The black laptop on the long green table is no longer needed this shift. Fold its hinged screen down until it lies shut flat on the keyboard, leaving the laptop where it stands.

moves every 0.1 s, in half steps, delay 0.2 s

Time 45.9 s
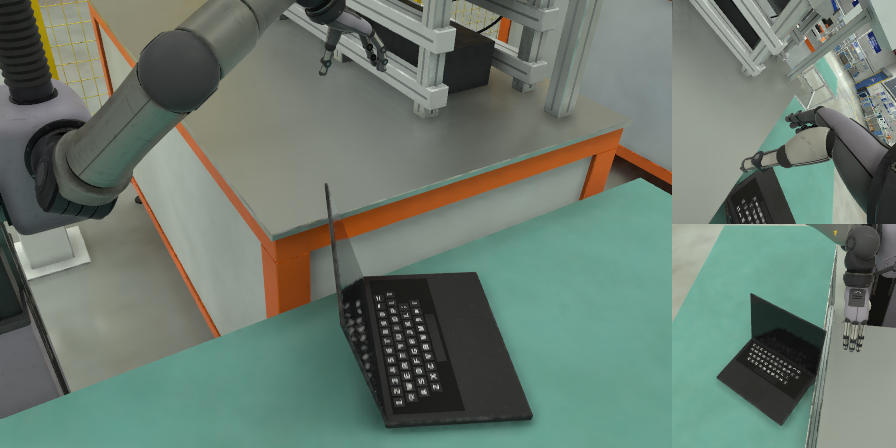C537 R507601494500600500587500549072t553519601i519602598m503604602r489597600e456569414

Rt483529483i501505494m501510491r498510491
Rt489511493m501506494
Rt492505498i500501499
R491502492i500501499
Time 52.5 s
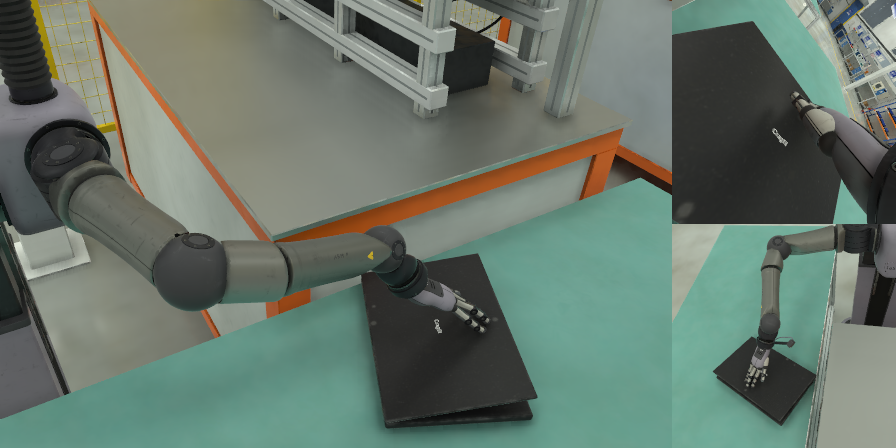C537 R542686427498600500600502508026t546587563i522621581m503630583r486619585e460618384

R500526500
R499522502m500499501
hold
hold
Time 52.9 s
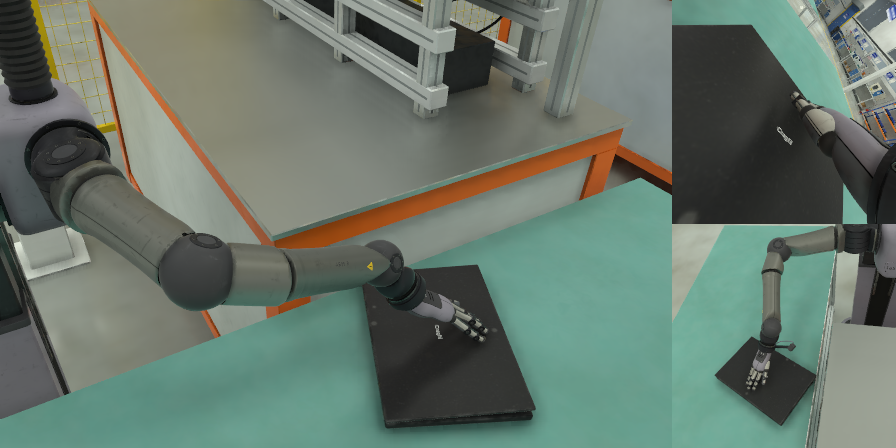C537 R543692426500600500600500508026t546587563i522621581m504629585r486619585e461619385

Rm500499501r499503496
hold
Rm500499502r499503496
R499500502r499503496
Rr499503495
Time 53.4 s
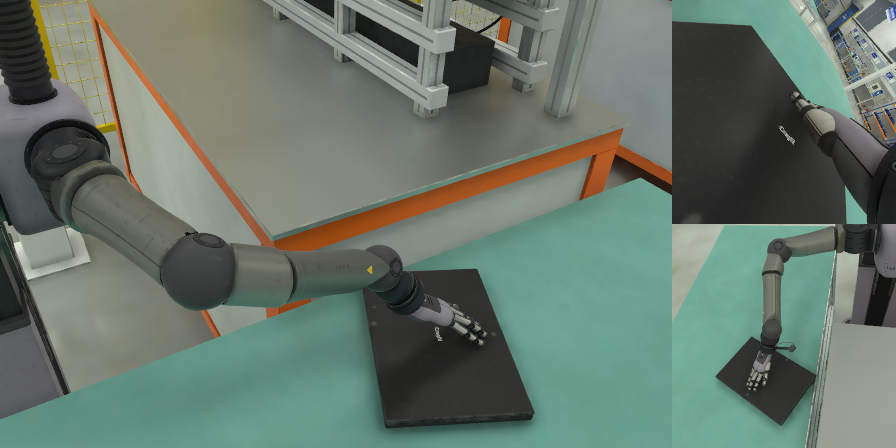C537 R542693427500600500600500508026t546587563i522621581m503629585r485620584e462619385

Rr500499500
R498502499
hold
Rr500503496
Rm500499501r500504495
R499502502r500504495
Rr500503495
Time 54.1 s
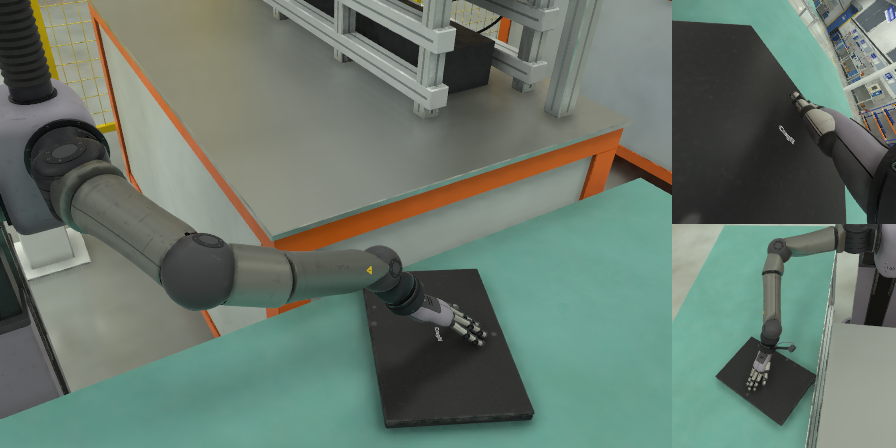C537 R542693426500600500600500508026t546587563i522621581m504630585r486620584e461619385

R499490502m500499501r499503495
R496474502r500499500
R489448501m500498502
R476420500m500499500
R459400499m499500500r500503496
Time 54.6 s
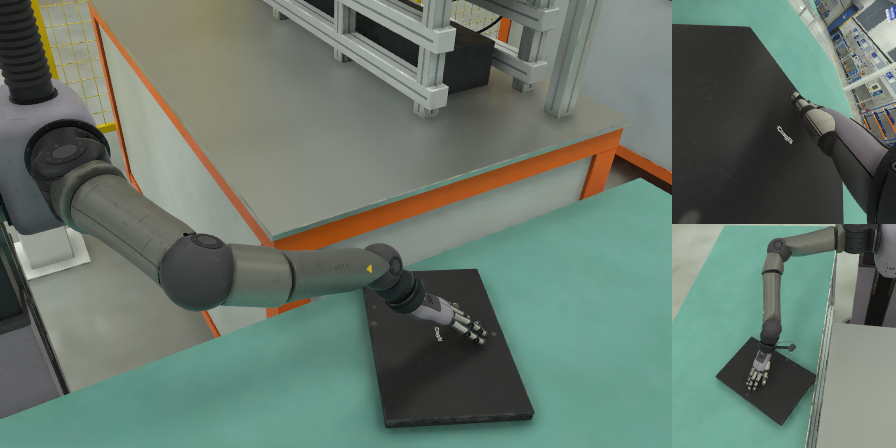C537 R542690426500600500600500508025t546587563i522621581m504629586r486618586e460619384

R439394498m500501499
R423402495
R413412494
R417428495
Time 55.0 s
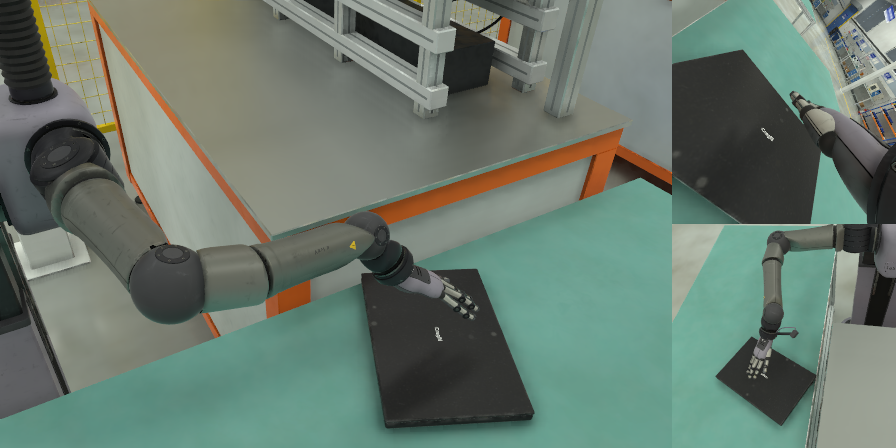C537 R533673426500600500600500508025t546587563i522621581m504629586r486619585e451619376

R432446497
R454466498
R476484500
hold
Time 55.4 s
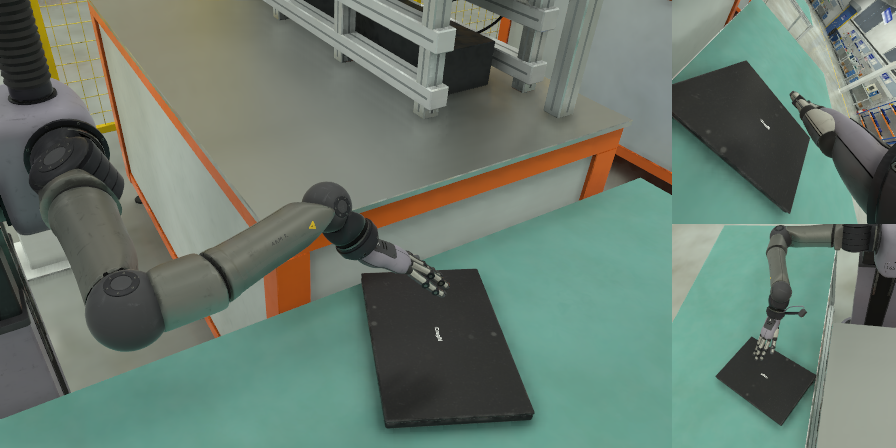C537 R521662425500600500600500508025t546587563i522621581m504629586r486619585e442622371

hold
hold
hold
hold
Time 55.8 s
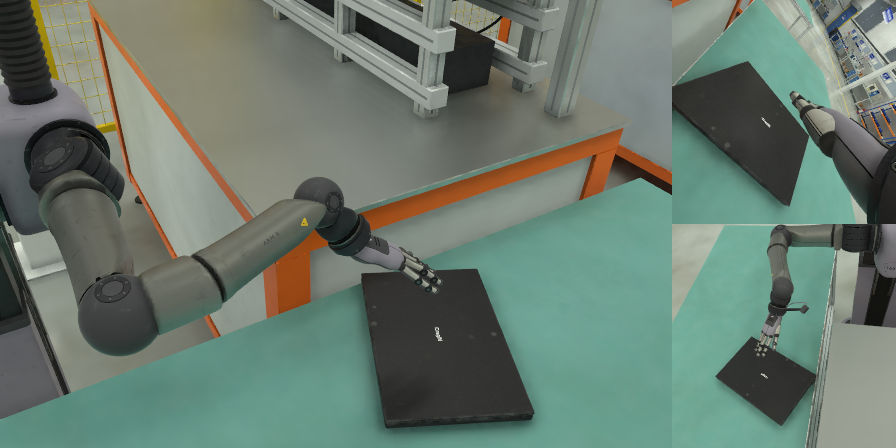C537 R520662425500600500600500508025t546587563i522621581m504629586r486619585e442622370

hold
hold
hold
R499498502
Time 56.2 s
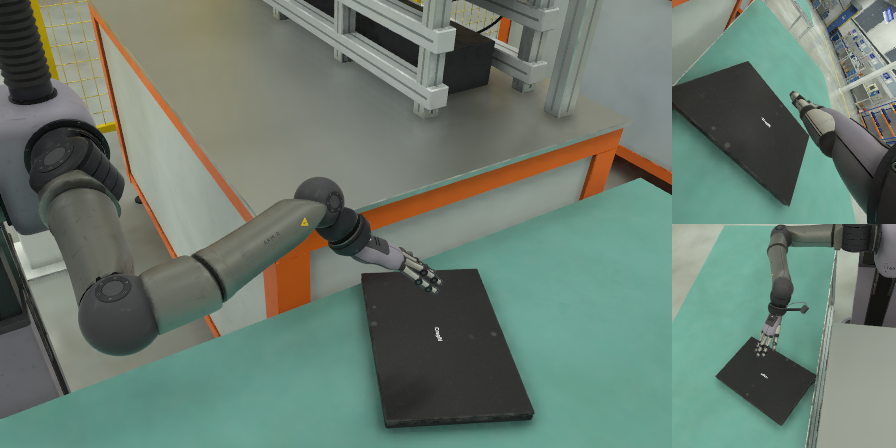C537 R520662425500600500600500508025t546587563i522621581m504629586r486619585e442622370

hold
hold
hold
hold
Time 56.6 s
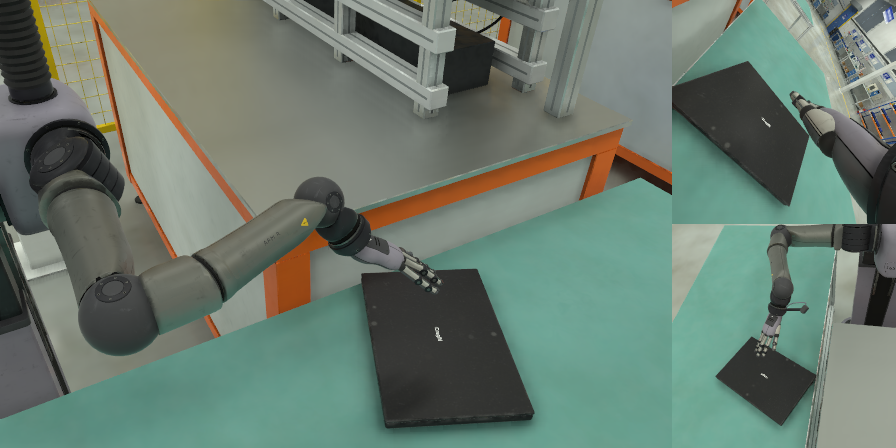C537 R520662425500600500600500508025t546587563i522621581m504629586r486619585e442622370

done
